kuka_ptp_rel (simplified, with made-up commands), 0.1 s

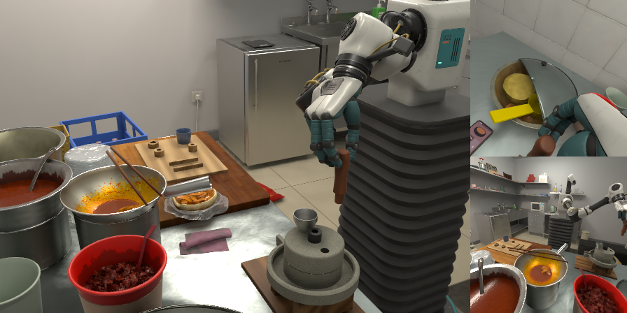R joints 37 59 91 24 -102 73, 457 -636 375, 29 4 -96, 15 -99 0, 21, tips 15 27 124, 24 63 125, 6 63 125, -10 42 57, -22 41 53. Torso joints 389. Base. Camera 1071 -1100 719, -84 36 -41, 40 92 -1

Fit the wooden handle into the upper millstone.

PTP_REL {A1 -2.48, A2 0.11, A3 0.83, A4 -0.88, A5 -0.26, A6 3.80}
GRIP(6.0)
